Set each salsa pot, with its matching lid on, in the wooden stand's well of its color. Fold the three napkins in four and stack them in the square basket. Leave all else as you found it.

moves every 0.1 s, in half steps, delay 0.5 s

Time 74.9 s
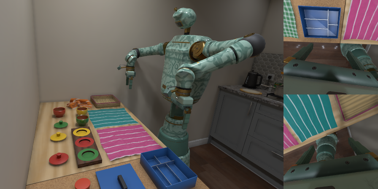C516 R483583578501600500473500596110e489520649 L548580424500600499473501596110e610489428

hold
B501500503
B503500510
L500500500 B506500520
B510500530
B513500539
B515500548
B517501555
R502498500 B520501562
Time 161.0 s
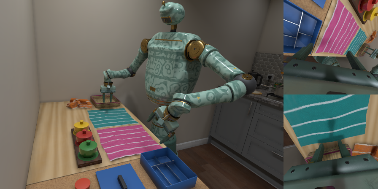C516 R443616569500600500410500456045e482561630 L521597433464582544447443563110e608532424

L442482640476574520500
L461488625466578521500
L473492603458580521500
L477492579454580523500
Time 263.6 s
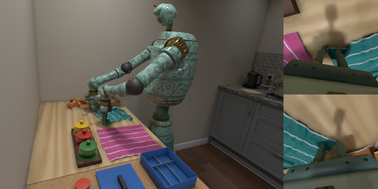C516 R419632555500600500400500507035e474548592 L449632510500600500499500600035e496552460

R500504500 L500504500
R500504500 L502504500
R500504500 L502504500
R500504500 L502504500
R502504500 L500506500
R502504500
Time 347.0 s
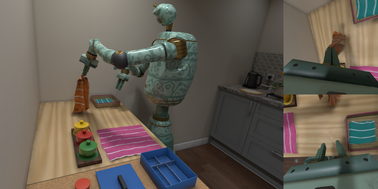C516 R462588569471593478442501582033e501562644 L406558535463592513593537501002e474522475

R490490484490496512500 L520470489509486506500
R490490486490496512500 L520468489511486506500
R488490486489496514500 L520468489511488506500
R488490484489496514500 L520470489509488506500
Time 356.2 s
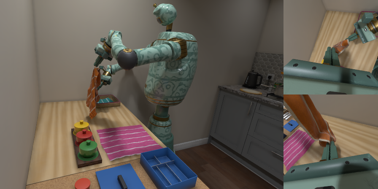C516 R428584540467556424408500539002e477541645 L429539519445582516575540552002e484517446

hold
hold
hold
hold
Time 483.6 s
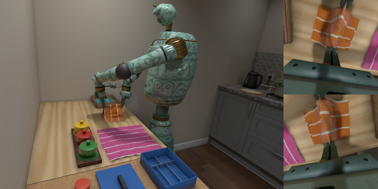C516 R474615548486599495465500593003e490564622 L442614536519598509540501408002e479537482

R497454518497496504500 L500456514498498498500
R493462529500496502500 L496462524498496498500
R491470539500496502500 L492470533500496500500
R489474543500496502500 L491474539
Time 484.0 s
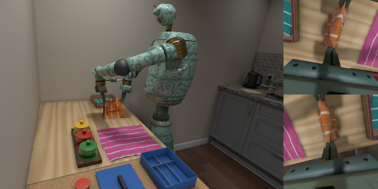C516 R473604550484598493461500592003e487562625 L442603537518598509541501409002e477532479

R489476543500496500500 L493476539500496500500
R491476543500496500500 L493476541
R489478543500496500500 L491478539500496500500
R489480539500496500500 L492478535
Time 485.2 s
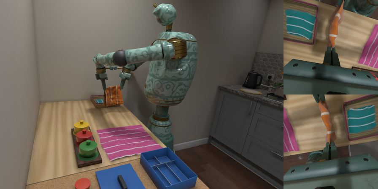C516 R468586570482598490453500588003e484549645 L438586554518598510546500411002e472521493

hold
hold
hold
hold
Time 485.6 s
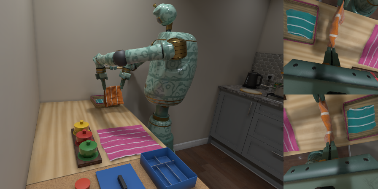C516 R468586570482598490454500589003e484549646 L438586554518598510547500412002e472521493

hold
hold
hold
hold
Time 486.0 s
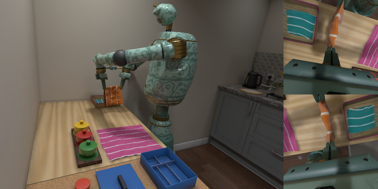C516 R468586570482598490454500589003e484549646 L438586554518598510547500412002e472521493

hold
R500500498500498502500 L502500498
L501500496 B500500499
R501498496 L501500494500498500500 B500500497
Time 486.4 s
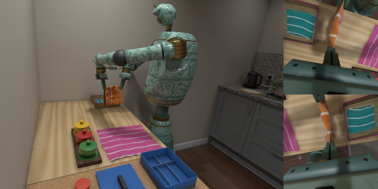C516 R468586570482598490454500589003e484549646 L438586554518598510547500412002e472521493

R501498494 L501498494 B501499496
R501500492500498500500 L502498490500498500500 B501499495
R499500492500496500500 L502498488 B501499493
R500498490 L502500486500496500500 B501499492
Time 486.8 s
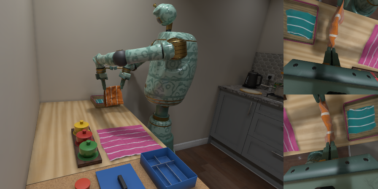C516 R468586570481598490453500588003e484549646 L438586554518598510547500412002e472521493

R502498488500496500500 L503500484 B501499491
R500500486500496500500 L503500482498496500500 B501499490
R501500484500496500500 L503498480498496500500 B501499489
R501498484500494500500 L504498478500494500500 B501499488
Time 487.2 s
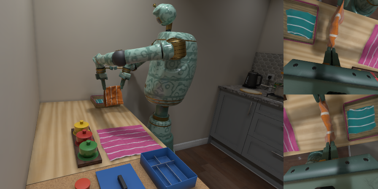C516 R468586570481598490453500588003e485549646 L438586554518598510547500412002e471521492

R501498482500494500500 L504498476 B501498487
R501500480500494500500 L505500472500494498500 B502498486
R501500480500494500500e495510479 L505500472500494498500 B502498485
R500500478500494500500 L505500472500494500500 B502498483
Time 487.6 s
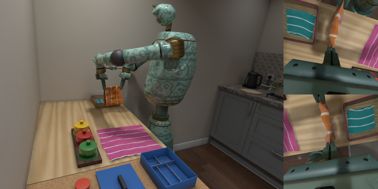C516 R468586570481598490453500588003e486550645 L438586554518598509547500412002e469521491

R502498476500494500500 L505498470500492500500 B502498482
R502498474500492500500 L505498468500492500500 B502498482
R500500474500492500500 L504500466500492500500 B502498481
R500500474500492500500 L504500464498492500500 B502497480
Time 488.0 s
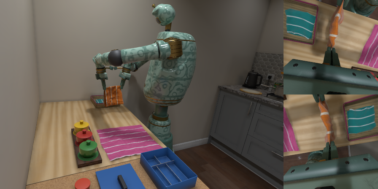C516 R468586570481598490453500588003e487550645 L438586554518598510547500412002e466521488

R500498474500492500500 L506498463498492500500 B502497480
R503498472500492500500 L506498463500492500500e503490460 B503497479
R501498470500492502500 L506500463500492498500 B503497478
R501500470500490502500 L505500460500492498500 B502497478
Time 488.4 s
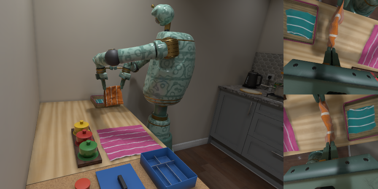C516 R468586570481598490453500588003e489552644 L438586554518598510547500412002e462521486

R501500470498490500500 L505500460500490500500 B502498477
R503498468498490500500 L507498459500490500500 B503498477
R502498466500490500500e491508468 L507498457500492500500 B503497476
R499500467500490500500 L505500456500492500500 B503496476
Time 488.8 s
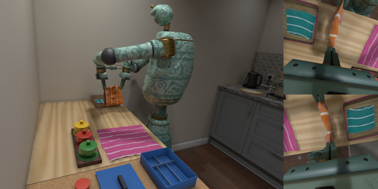C516 R468586570481598491453500588003e491552644 L438586554518598510547500412002e457519484

R501500468500492500500 L507500459498490500500 B503497476
R503498468500492500500 L507500457498490500500 B503497475
R502498466500490500500 L506498454500490500500 B503497475
R500500465500490500500 L505500456500490500500 B503497475
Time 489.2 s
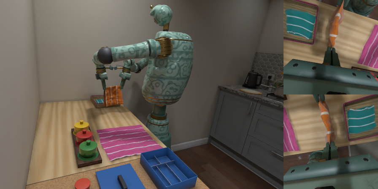C516 R469586570481598490453500588003e494553643 L438586554518598510547500412002e453519482

R500500465500490500500 L507500457500490500500 B502497475
R501498468500490500500 L507500457500490498500 B502497476
R503498468500490500500e495506471 L507498457500490500500 B503497476
R502498466500490500500 L505498456498490500500 B503497476
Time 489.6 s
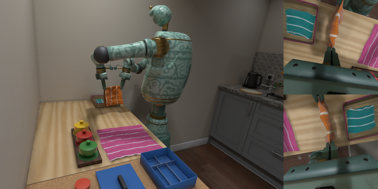C516 R468586570481598490453500589003e497554642 L438586554518598510546500411002e448518481

R499500467500490502500 L505500458498490500500 B503497476
R501500470500490502500 L507500459500492500500 B503497476
R503500468498490500500 L509498459500492500500 B503497476
R501498468498490500500 L507498459500490500500 B502497477
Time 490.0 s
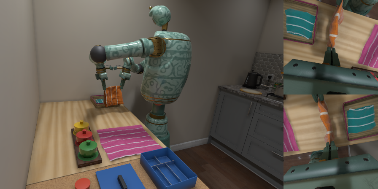C516 R468586570481598491453500588003e500554641 L438586554518598510547500412002e444518480

R501498470500492500500 L505500460500490498500 B502497478
R501498470500492500500 L507500461500492498500 B503497478
R501500472500492500500 L506500463498492500500 B503497478
R501500472500492500500 L504500464498492500500 B502497479
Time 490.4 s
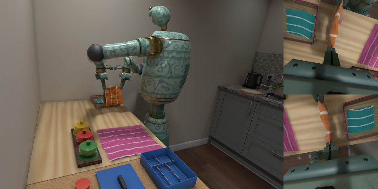C516 R468586570481598490453500588003e503555640 L438586554518598510546500411002e440517480

R502498474500492500500 L506498466500492500500 B502498480
R502498474500492502500 L506498466500492500500 B502498481
R500500474500492500500e498504477 L504500466500492500500 B502498481
R500500476500492500500e498504477 L505500468500494500500 B502498482
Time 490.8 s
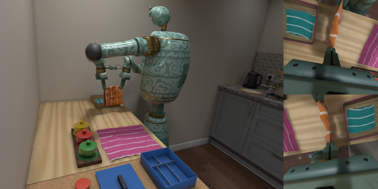C516 R468586570481598490453500588003e506555639 L438586554519598510547500411002e438516479

R502498478500494500500e495502481 L505500470500494500500 B502498483
R502498478500494500500 L505500472500494500500 B502498485
R501500480500494500500 L504498474498494500500 B502498486
R499500482500494500500 L504498476498494500500 B502498486
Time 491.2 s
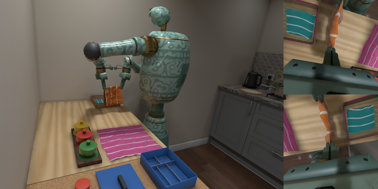C516 R469586570481598490453500588003e509554638 L438586554518598510547500412002e435514480

R501500484500496500500 L502500478500496500500 B501498487
R502498486500496502500 L504500478500496500500 B501499488
R503498484500496502500 L503498482500496500500 B501499490
R500500486500496500500 L503500484500496500500 B501499491
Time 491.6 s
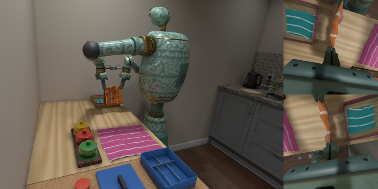C516 R468586570481598490453500588003e511555636 L438586554518598510547500411002e434513480

R500500490 L502500486500496500500 B501499492
R501498492500498500500 L502498488 B501499493
R501498492500496500500 L502498490500498500500 B501499494
R501500494 L501500492 B501499496
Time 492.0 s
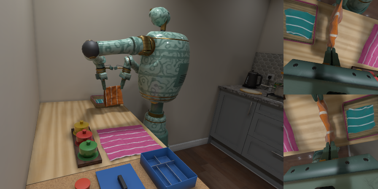C516 R469586570481598490453499589003e513555636 L438586554519598509546500411002e433512480

R501500496 L501500494 B500500497
hold
R500498498
hold
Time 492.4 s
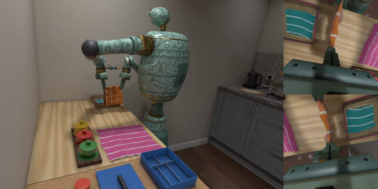C516 R468586570481598491454499589003e514554635 L438586555519598509546500411002e433512481

hold
hold
hold
hold
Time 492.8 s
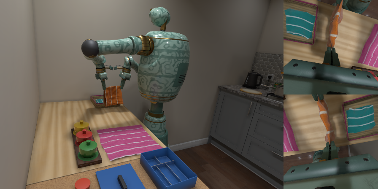C516 R469586570481598491454500589003e514554635 L438586555519598509546500411002e432511481

hold
hold
hold
hold
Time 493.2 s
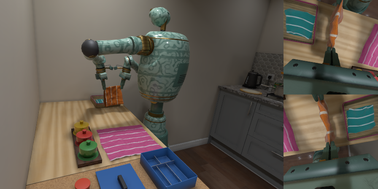C516 R468586570481598491454500589003e514554635 L438586555519598509546500411002e432511481

R500508502 L500508502
R499516504 L499516504
R497526508500498500500 L499526506500498500500
R496530510 L497530508
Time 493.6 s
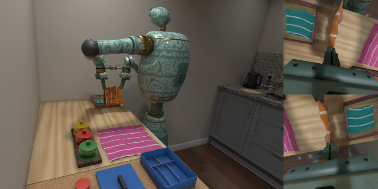C516 R468586570481598491454500589003e514554635 L438586555519598509546500411002e432511481

R494530513 L494530511500498500500
R493526517 L493524515
R488516524 L490516523
R485508530 L485508530
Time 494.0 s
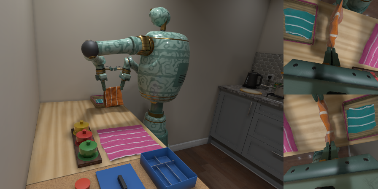C516 R468589571481598491453500588003e515555635 L438589555519598509546500411002e432512481

R484504534 L484504534
R484504534 L484504534
R485506532 L485506532
R485506532 L485506532502498502500
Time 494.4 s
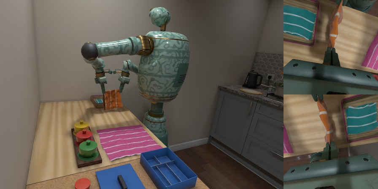C516 R467594573481598490453500588003e518557636 L437594557519598509547499412002e431515485

R485506532 L485506532
R485508532502500500500 L485508532502500500500
R484512534504500501500 L485510532504500503500
R485512532504500503500 L485512532506500503500
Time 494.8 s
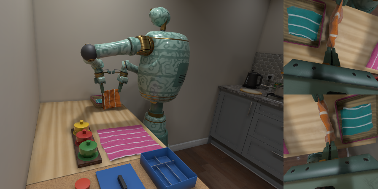C516 R463596581481598490453500588003e519557640 L433596565519598509547499412002e428518492

R485512532504500503500 L485514532506498503500
R485512532506500503500 L485514530506498503500
R485514530506500503500 L487512532
R485514530506502503500 L487512532504500503500
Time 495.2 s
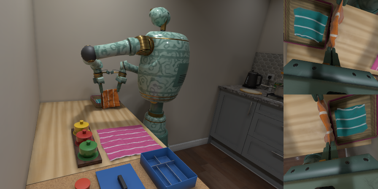C516 R460598587481598491453499588003e520556644 L430598571518598510547500412002e426520498

R485512532504502503500 L485514532506500503500
R486512534504500503500 L485514530506500503500
R487514532506500503500 L485512530506498503500
R485514530506500503500 L485512532505498505500
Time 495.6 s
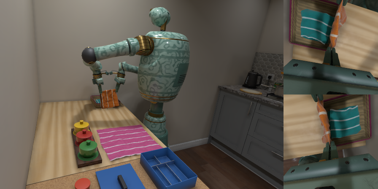C516 R456601595480598494453495588003e520556646 L426601579516598514548505412002e425523503

R485516530505500505500 L485516530507498505500
R487518530507502505500 L487518530507498505500
R487520530508502503500 L487520530508500503500
R485518528508500503500 L485518530510500504500
